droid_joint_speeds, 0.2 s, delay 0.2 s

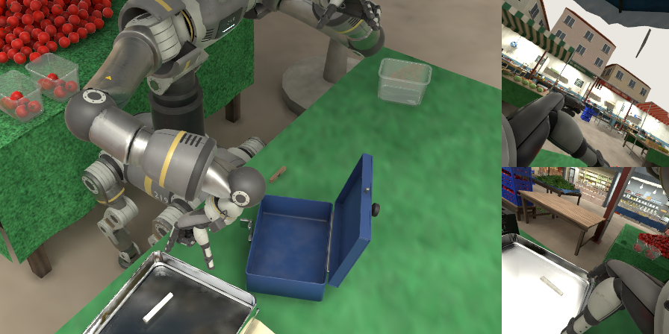R joints 137 68 -123 92 -93 113 19, 541 -499 230, 12 -34 -93, -99 -15 -7, 60, tips 13 -11 103, 13 88 104, 5 36 63, -8 33 56, -18 32 50. L joints 95 13 -42 127 17 -75 112, 604 -93 577, 36 -92 -14, -89 -30 -34, 81, tips 13 10 103, 18 -89 104, 3 -89 105, -11 -90 102, -24 -88 86. Torso joints 159. Camera 1052 -976 1129, -44 58 -69, 79 61 0

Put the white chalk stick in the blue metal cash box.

[0.16, -0.09, -0.33, -0.14, 0.12, -0.01, 0.15, 0.25, 0.000, 0.000, 0.000, 0.000, 0.000, 0.000, 0.000, 0.000, 0.000, 0.000, 0.000, 0.000, 0.000, 0.000, 0.000, 0.03, -0.01, 0.01, 0.00, 0.01, -0.02, 0.00, 0.00, 0.000, 0.000, 0.000, 0.000, 0.000, 0.000, 0.000, 0.000, 0.000, 0.000, 0.000, 0.000, 0.000, 0.000, 0.000, -0.007]
